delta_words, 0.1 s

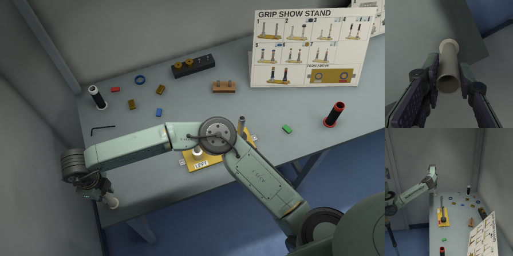R -340 984 302, -1 100 0, -19 0 -98, 24. Base. Camera 1893, -5 88 48, 100 6 0

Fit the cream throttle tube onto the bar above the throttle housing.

R up 4 tipaway 0 close 23 B500500500
